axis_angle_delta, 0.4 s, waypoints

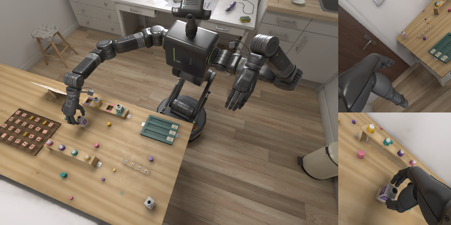R 709 -329 79, 0 0 -100, 99 16 0, 43, tips 15 17 125, 24 75 126, 7 74 126, -10 40 66, -21 40 59. L 349 351 335, 0 0 -100, -100 0 0, 96, tips 15 12 123, 21 -106 124, 4 -106 125, -13 -107 122, -28 -104 102. Base. Camera 889 334 901, -48 -26 -84, -51 86 2

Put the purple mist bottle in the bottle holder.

right position: 0.0 0.0 -0.9; gripper: 1.7; thumb: 0.0 0.7 0.0; index: 0.0 -1.0 0.0; middle: 0.0 -1.0 0.0; ring: 0.0 0.0 0.0; little: 0.0 0.0 0.0
left position: 0.1 0.0 0.0; rotation: -0.30 0.95 -0.01 0.2
base: 0.0 0.0 0.0
